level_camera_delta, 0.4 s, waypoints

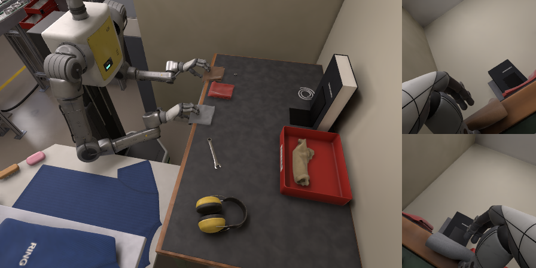R -43 895 851, 90 43 9, 43 -90 -1, 40, tips 14 25 133, 24 79 135, 6 82 135, -11 80 131. L 21 896 1197, 86 43 -26, -43 90 7, 45, tips 14 -20 134, 25 -81 136, 6 -81 135, -11 -81 131. Base. Camera 1820, -1 78 62, 100 1 0

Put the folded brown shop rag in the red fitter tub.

R499497500500500500494t500501500i500495501m500492501r500493500 L498497501500500500488t501494500i500507500m500508500r500506500 B500500500
